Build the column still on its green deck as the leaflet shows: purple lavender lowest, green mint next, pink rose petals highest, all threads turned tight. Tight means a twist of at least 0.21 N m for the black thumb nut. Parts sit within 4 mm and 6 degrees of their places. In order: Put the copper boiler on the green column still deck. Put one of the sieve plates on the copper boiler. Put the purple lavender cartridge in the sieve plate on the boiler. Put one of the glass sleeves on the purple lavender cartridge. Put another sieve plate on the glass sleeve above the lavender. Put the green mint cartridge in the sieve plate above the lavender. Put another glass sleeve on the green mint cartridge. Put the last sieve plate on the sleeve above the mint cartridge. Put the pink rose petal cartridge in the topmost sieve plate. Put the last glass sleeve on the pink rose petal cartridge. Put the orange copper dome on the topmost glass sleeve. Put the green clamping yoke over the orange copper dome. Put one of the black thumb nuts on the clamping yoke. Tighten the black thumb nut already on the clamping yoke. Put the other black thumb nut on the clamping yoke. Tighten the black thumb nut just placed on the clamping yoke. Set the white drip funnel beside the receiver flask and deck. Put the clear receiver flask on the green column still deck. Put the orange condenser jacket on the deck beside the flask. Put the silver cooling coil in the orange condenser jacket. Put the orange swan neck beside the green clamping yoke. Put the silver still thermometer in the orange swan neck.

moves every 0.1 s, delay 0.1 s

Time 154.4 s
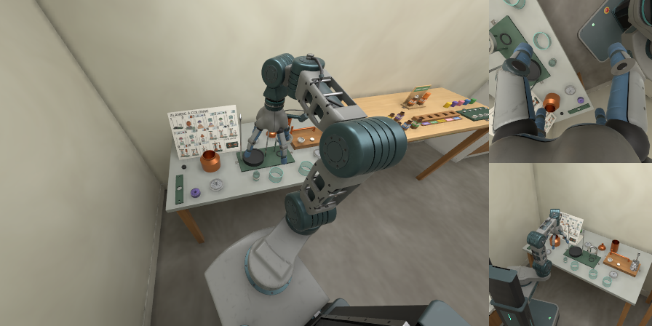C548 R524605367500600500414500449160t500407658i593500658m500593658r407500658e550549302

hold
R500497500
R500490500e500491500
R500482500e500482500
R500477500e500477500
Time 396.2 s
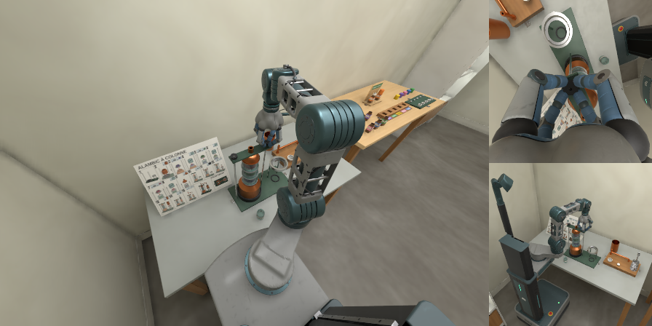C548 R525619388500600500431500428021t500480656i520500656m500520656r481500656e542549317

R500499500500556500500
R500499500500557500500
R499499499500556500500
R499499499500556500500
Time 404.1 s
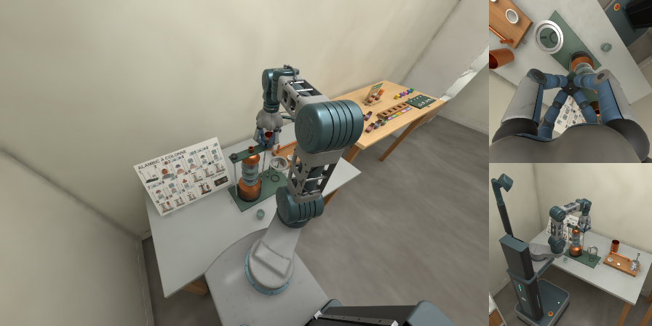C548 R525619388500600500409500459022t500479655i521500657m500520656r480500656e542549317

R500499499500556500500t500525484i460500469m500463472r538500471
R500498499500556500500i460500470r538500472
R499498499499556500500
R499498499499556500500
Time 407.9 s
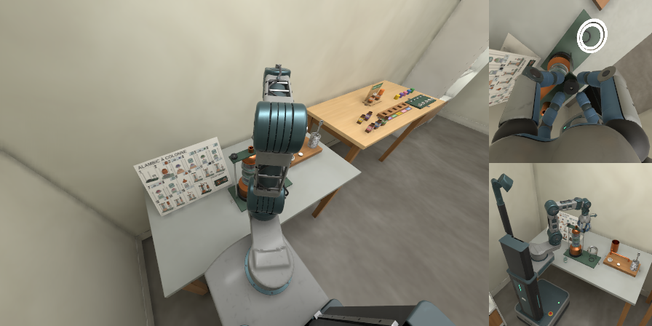C548 R525619388500600500555500417039t500471657i529500657m500529657r471500657e518548316

R500500500501444500500r499500500e516500498
R501500499500444500500
R501500500500444500500
R500500500500444501500
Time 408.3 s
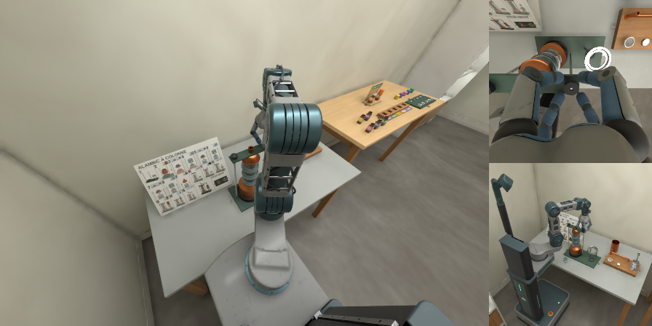C548 R525619388500600500599500485041t500470657i530500658m500530657r470500657e524548315

R500500500500444500500
R501500500500444500500
R500500500500444500500
R499500500500445500500
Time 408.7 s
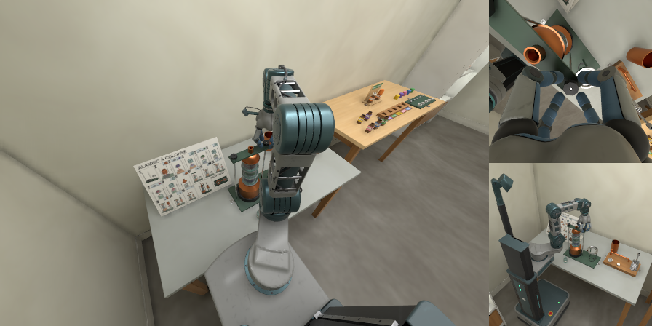C548 R525619387500600500570500571041t500470657i530500658m500530657r470500657e530548315

R500500500500445500500e514500502
R500500500500444500500
R501500500499444500500
R500500500500444500500
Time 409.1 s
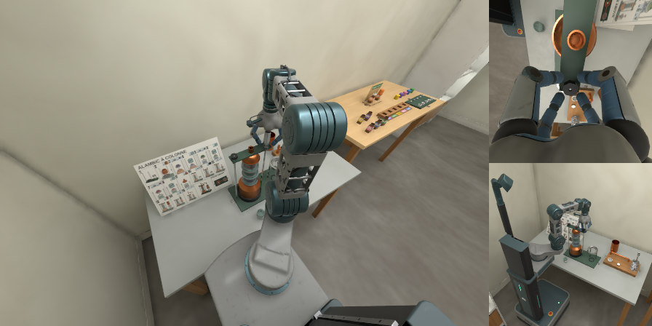C548 R525619387500600500505500600041t500470657i530500658m500530657r470500657e534548316

R499500500500444500500
R500500500500444500500
R500500500500444500500
R500500500500445500500
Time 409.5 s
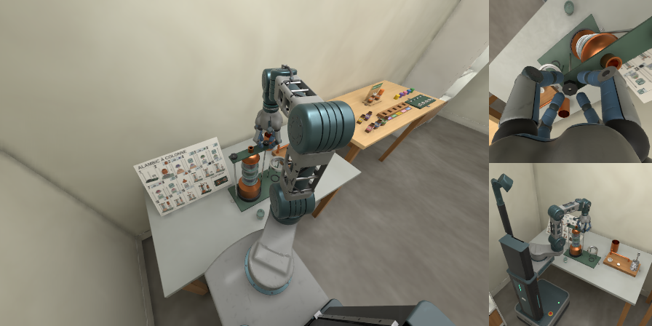C548 R525619388500600500429500571041t500470657i530500658m500530657r470500657e537548317

R500499500500445500500
R500500500500444500500
R500500500500444500500
R500500500500444500500
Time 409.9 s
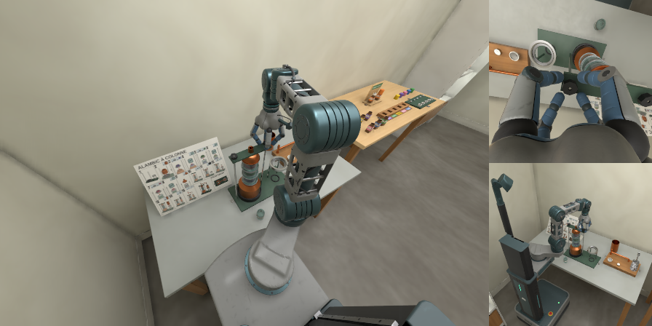C548 R525619388500600500400500495041t500470657i530500658m500530657r470500657e540549317

R500500500500444500500
R500500500500448500500
R500500500500467500500
hold
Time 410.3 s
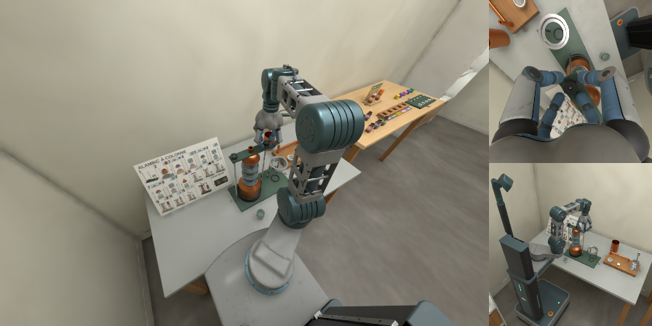C548 R525619388500600500435500424041t500470657i530500658m500530657r470500657e542549318

hold
hold
Rt500506500i493500500m500495500r505500500
Rt500511500i488500500m500489500r511500500
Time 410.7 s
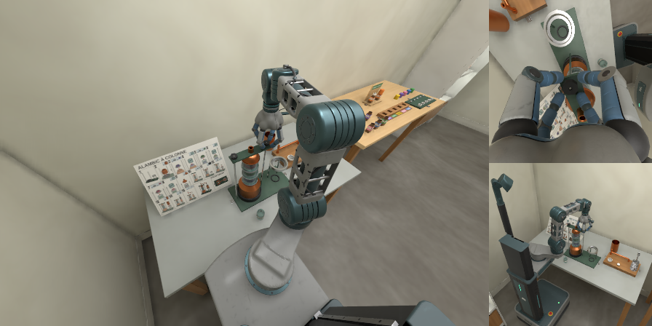C548 R525619388500600500443500418041t500470657i530500658m500530657r470500657e542549318

Rt500504500i497500499m500497500r503500500
Rt500508496i486500494m500487495r513500495
Rt500518489i472500483m500473484r527500484
Rt500527483i459500471m500461472r539500472
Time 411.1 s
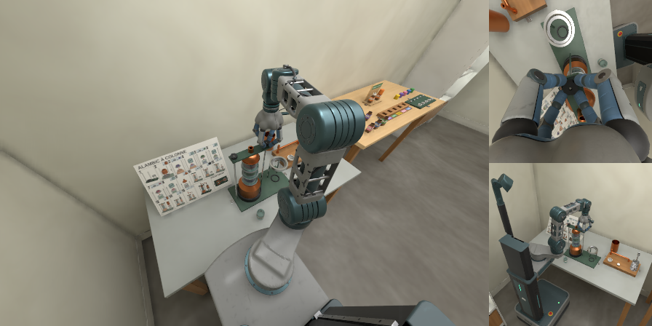C548 R525619388500600500443500418024t500478656i522500656m500521656r479500656e542549318

R500499499501503500500t500525485i462500473m500464475r536500475
R500498499501521500500t500519490i470500481m500472483r528500483
R500498500500540500500t500518491i471500483m500473484r527500484
R500498500500550500500t500521489i467500479m500469480r531500480e499500500
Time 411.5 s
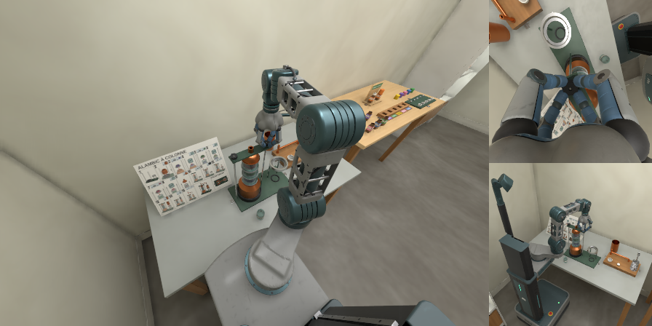C548 R525619387500600500427500431022t500479655i521500656m500520655r480500655e542549317

R500498499500552500500t500524486i463500474m500466476r535500476
R500498499500552500500t500526484i460500470m500462472r538500472
R499498499500552500500
R500498499500552500500
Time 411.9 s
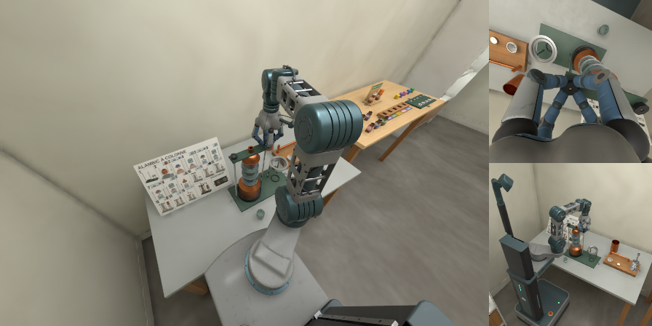C548 R525619387500600500400500501021t500479655i520500656m500519655r480500655e541549317

R500498499500552500500i461500471
R499498499500551500500
R499498499500551500500
R499498499500552500500
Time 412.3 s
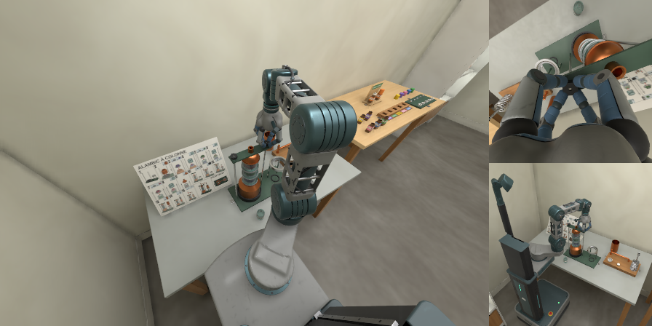C548 R525619388500600500436500577021t500479655i520500656m500519655r480500655e537548316

R499498499500552500500
R499498499500551500500
R499498499500551500500e494500500
R499498499500551500500
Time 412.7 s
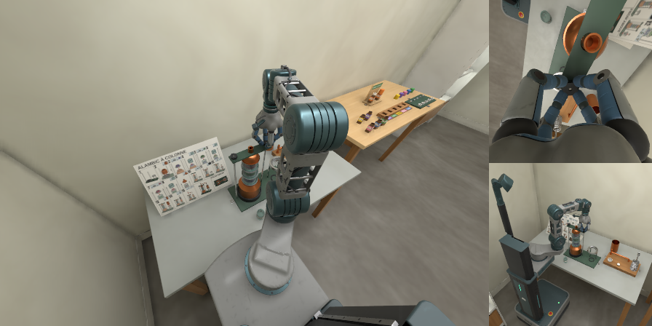C548 R525619388500600500498500600021t500479655i520500656m500519655r480500655e534548316

R499498499500549500500
R499498499500540500500
R499498499500529500500
R499498499500523500500
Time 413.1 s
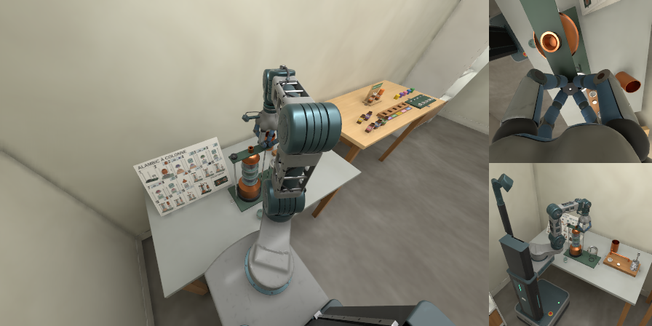C548 R525619388500600500559500581021t500480655i520500656m500520655r480500655e531548315

R499498499500522500500
R499498499500522500500
R499498499500522500500
R498498499500522500500
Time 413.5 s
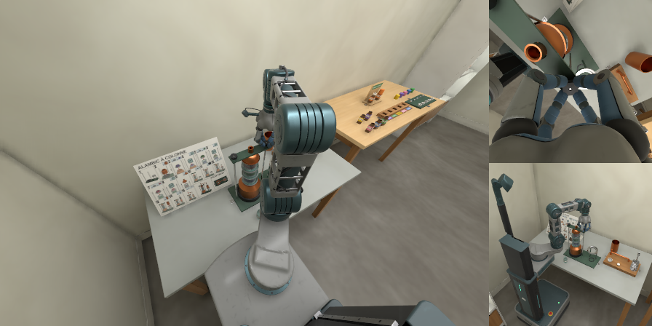C548 R525619387500600500582500557021t500480655i520500656m500520655r480500655e529548315

R498498499500522500500
R498498499500522500500
R499498499500522500500
R499498499500522500500
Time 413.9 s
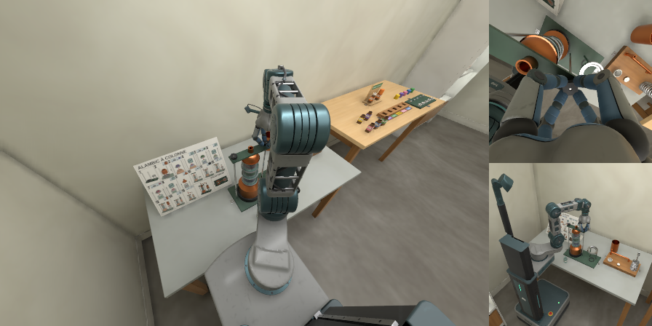C548 R525619387500600500596500526021t500480655i520500656m500520655r480500655e526548315

R498498499500522500500t500525485i460499470r538499472
R499498500500522501500
R498498500500522501500
R498498500500523500500e498500501
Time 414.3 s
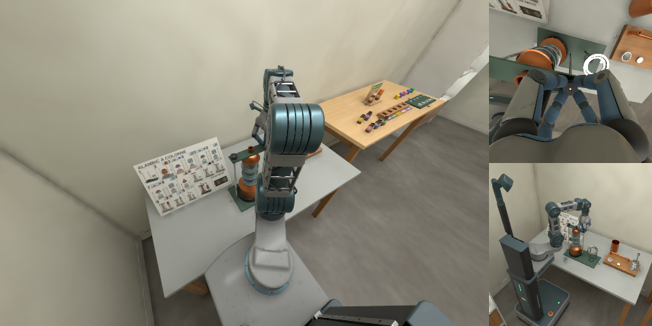C548 R525619387500600500600500493021t500479655i520500656m500520655r480500655e524548315

R498498500500523500500
R499498500500522500500
R499498500500522500500
R499498500500523500500
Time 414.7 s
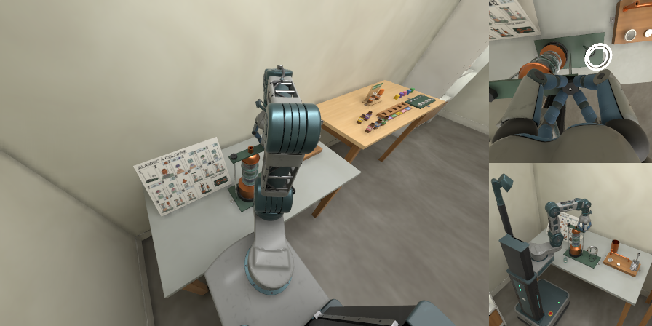C548 R525619387500600500592500461021t500479655i520500656m500520655r480500655e522548315

R499498500500522500500
R499498500500517500500
R499498500500512500500
R499498500500509500500
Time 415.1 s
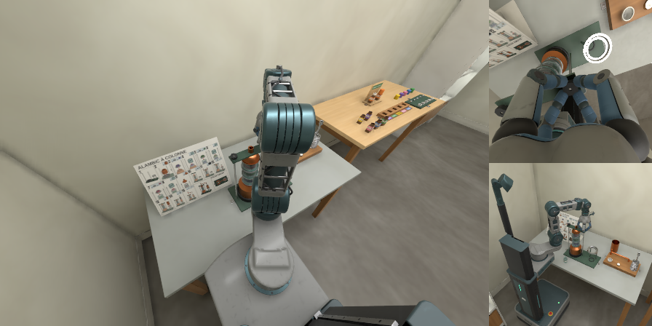C548 R525619387500600500578500438021t500479655i520500656m500520655r480500655e520548316

R500500500500498500500
hold
hold
hold
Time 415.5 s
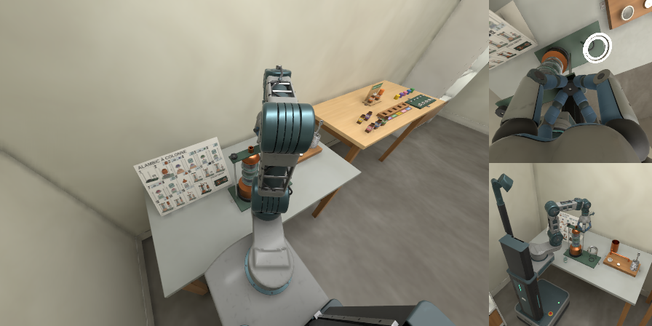C548 R525620388500600500579500438021t500479655i520500656m500519655r480500655e520548316

hold
R500500500500504500500
R500500500500508500500
R500499500500507500500
hold
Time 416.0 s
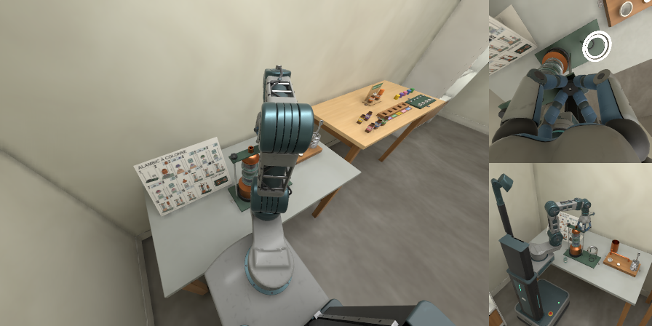C548 R526620388500600500575500433021t500479655i520500656m500520655r480500655e520548316

Ri460499470r538499472
Ri460499470r538499472
Ri460499470r538499472
Rt500525486i460499470r538499472
Ri460499470r538499472
Ri460499470r538499472
Ri460499470r538499472
Ri460499470r538499472
Ri460499469r538499471
Ri460498469r538498471
R500498500t500513494i477499487m500479488r521499488
R500497500t500499500i500500501m500501500r500500501
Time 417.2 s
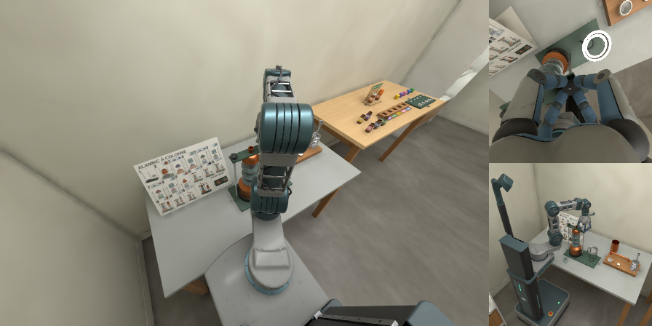C548 R526619387500600500574500433021t500479656i520500656m500520655r480500655e520548316

Rt500498500i502500500m500502500r498500500
Rt500496500i504500500m500504500r496500500
Rt500494500i507500499m500507500r493500499
Rt500492501i508500500m500508501r492500500
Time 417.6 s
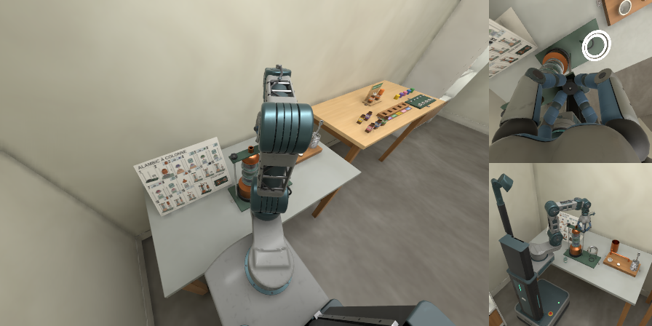C548 R526619388500600500573500432029t500475656i524500657m500523656r476500656e520548316

Rt500495501r494500501
hold
Rt500499501i501500501m500502501r498500501
hold
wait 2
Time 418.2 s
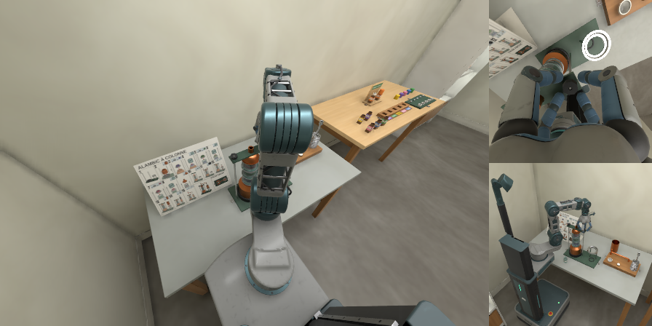C548 R525619388500600500573500432044t500469658i531500658m500531657r469500657e520548316

R500492499t500494500i506500500m500506500r494500501
R502484499500498500500t500483500i517500500m500517500r483500501
R510486500500492500500r484500500
R520493502500485500500
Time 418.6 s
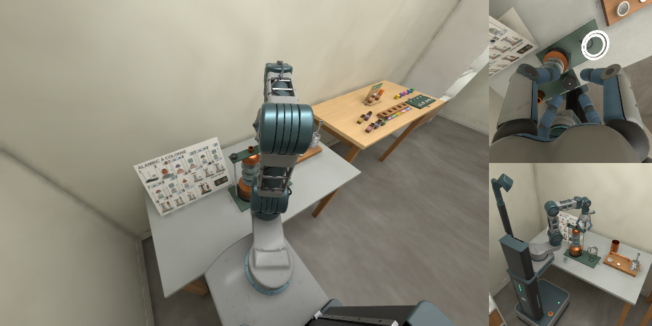C548 R526615387500600500575500434064t500458658i541500658m500541658r459500658e520548315

R533498502500477500500
R543499502500470500500r498500500
R548501503500466500500
R550503504500465500500
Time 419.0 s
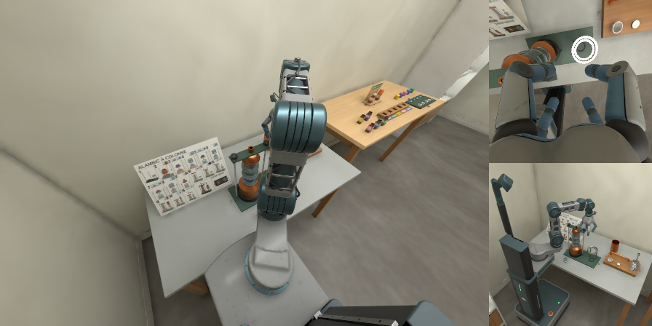C548 R541613388500600500594500466077t500452658i548500658m500548658r452500657e526548317

R550504504500464500500
R551505505500463500500
R551508506500462500500
R550510507500463500500
